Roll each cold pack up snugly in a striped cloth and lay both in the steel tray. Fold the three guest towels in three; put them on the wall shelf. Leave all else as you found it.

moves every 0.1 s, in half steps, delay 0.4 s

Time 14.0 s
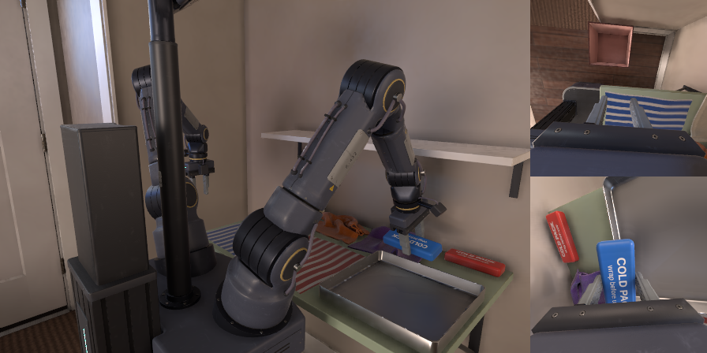C513 R599600470528594520424534445057e546495409 L435588563500600500576500565041e418487499

R425500534495498507500
R422500537495496507500
R423500539495496507500
R422498543495498507500
R421498545495498507500
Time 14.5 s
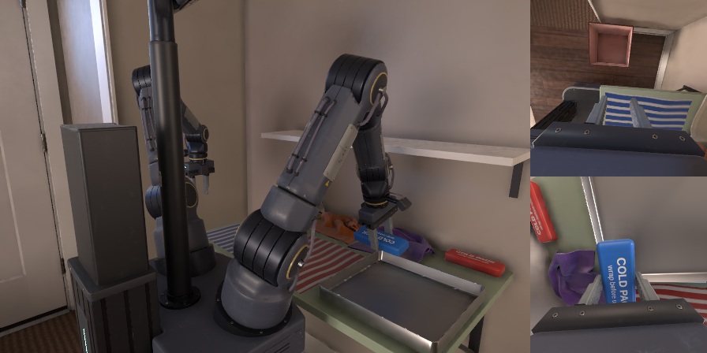C513 R579600477522596516423528442057e539492414 L435588563500600500576500565041e418487499

R421500545495498507500
R422500548496498505500
R421498549498498506500
R422498548497498507500
R421500549495498507500
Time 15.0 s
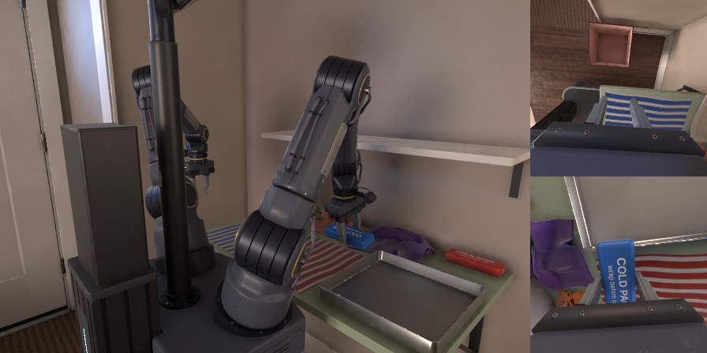C513 R559600488516598512423520439057e534492422 L435588563500600500576500565041e418487499

R425500551496496505500
R426500549496496505500e469516548
R426498549497498507500
R426500549497498507500
R430500544496498505500
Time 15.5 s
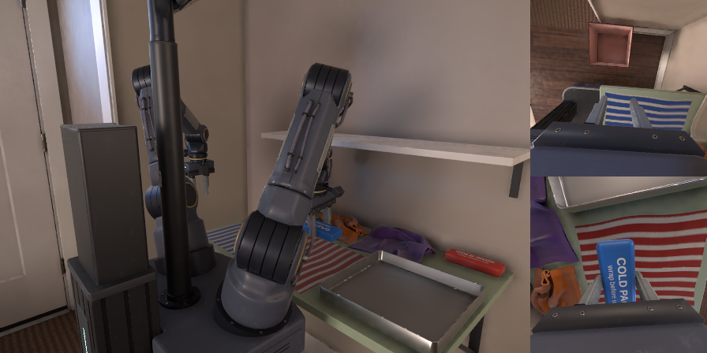C513 R539601501511599508423513437057e529495434 L435588563500600500576500565041e418487499

R429500546496498505500
R429502546
R431506547499500504500
R431510547
R433514547499500502500
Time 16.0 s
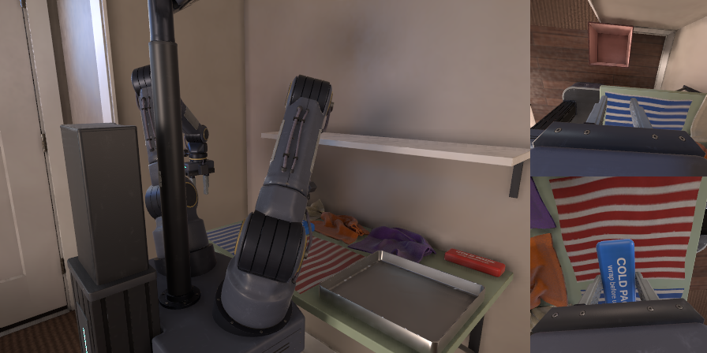C513 R520601514506600504424507435057e521500446 L435588563500600500576500565041e418487499

R433518547499500502500
R435522548499500504500
R435522548
R435524548501500503500
R441522542499500502500
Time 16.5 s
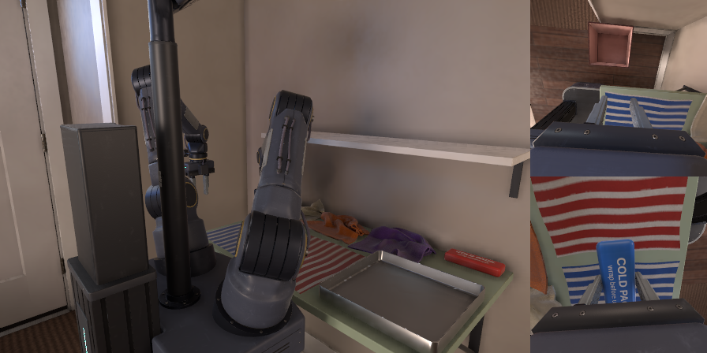C513 R502604527503600502424504435057e512508457 L435588563500600500576500565041e418486499

R452518537
R467512526
R477506515
R490500505
hold
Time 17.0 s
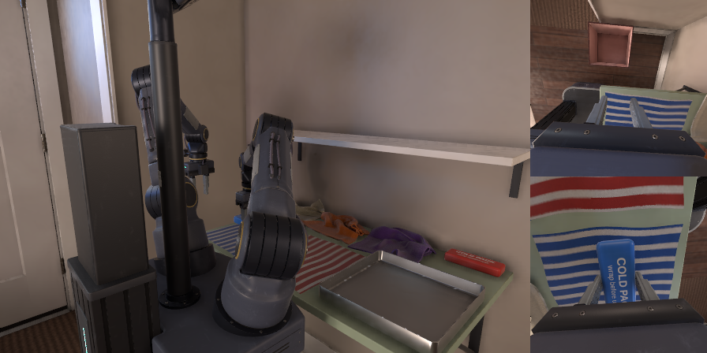C513 R485611540501600500424501435057e502522469 L435588563500600500576500565041e418486499

R501498498
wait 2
R501500498
R501502498499500502500
R501508498
R501514498
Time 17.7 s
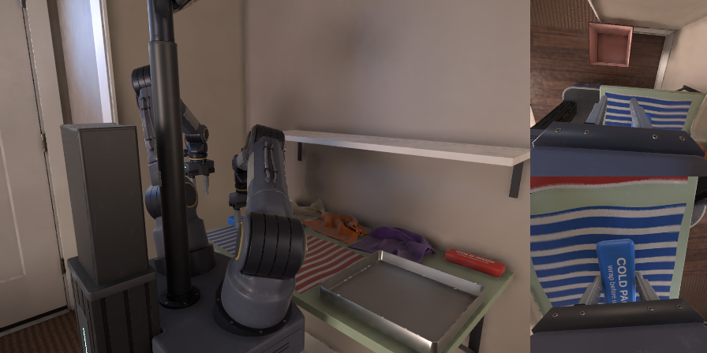C513 R480613544501600500424501435057e498528472 L435588563500600500576500565041e418486499

R501520498
R501520498
R501520498
R499518497
R499512497
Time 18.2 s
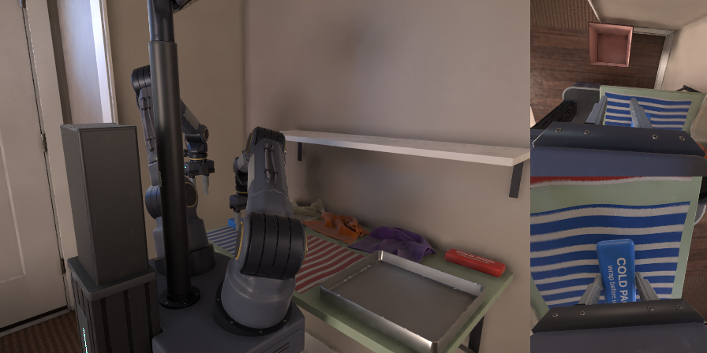C513 R480616544500600500424500435057e498530473 L435588563500600500576500565041e418486499

R499504497
R501500496
hold
hold
hold
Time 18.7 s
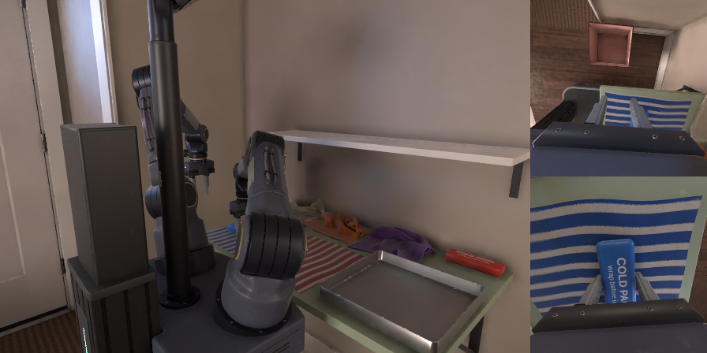C513 R480621544500600500424500435057e498532474 L435588563500600500576500565041e418486499

hold
R499498497500500500519
hold
hold
hold
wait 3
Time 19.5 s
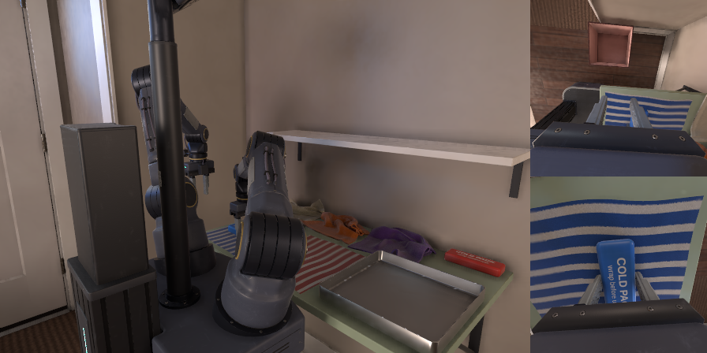C513 R480621544500600500424500435062e498533474 L435588563500600500576500565041e418486499

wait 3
R501498498
hold
hold
R501498496
hold
hold
R499492497
R499482497
R499468497
